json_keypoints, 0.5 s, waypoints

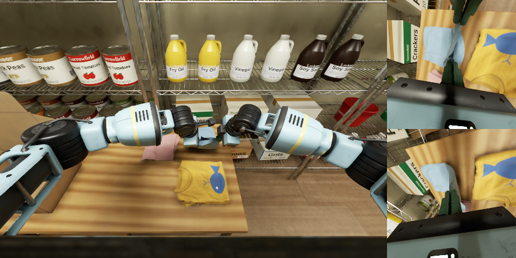R 546 -112 957, 41 26 -87, -91 0 -42, 3. L 543 -13 954, 41 -23 -88, -90 0 -43, 2. Base. Head 0 44. Camera 105 0 1439, 72 0 -69, 0 -100 0
{"right": {"points": [497.3, -143.4, 1061.6, 556.6, -111.8, 961.6, 535.7, -111.7, 951.8]}, "left": {"points": [493.2, 14.4, 1059.3, 532.7, -12.6, 948.7, 553.0, -12.7, 958.3]}, "base": [0.0, 0.0, 0.000], "head": [0.001, 0.768]}

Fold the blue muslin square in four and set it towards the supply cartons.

{"right": {"points": [472.6, -141.5, 1062.2, 527.2, -109.8, 959.6, 508.7, -109.8, 951.8]}, "left": {"points": [468.9, 16.7, 1060.0, 505.5, -10.4, 948.6, 523.9, -10.5, 956.4]}, "base": [0.0, 0.2, 0.000], "head": [0.001, 0.767]}
